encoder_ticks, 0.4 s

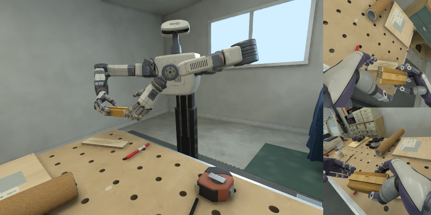R joints 101 62 -115 110 -93 12 -113, 570 -140 163, 0 79 -61, 100 1 1, 50, tips 14 15 124, 23 80 125, 6 80 125, -10 43 56, -22 42 51. L joints 99 38 -104 103 -87 33 -65, 569 -22 192, -14 -91 -39, -77 -14 62, 96, tips 15 11 123, 21 -104 125, 4 -104 126, -13 -105 121, -28 -103 103. Torso joints 736. Base. Camera 1129 420 338, -86 -45 -23, -45 89 -8
3194,2753,738,3304,988,2189,762,50,14,15,124,23,80,125,6,80,125,-10,43,56,-22,42,51,3179,2480,859,3216,1056,2425,1304,96,15,11,123,21,-104,125,4,-104,126,-13,-105,121,-28,-103,103,736,0,0,2048

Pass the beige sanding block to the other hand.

3194,2754,738,3305,990,2189,761,35,20,58,109,22,57,121,6,58,118,-10,43,56,-21,42,51,3210,2466,833,3261,826,2401,1359,96,15,10,124,21,-104,125,4,-104,125,-12,-105,121,-28,-103,103,736,0,0,2048
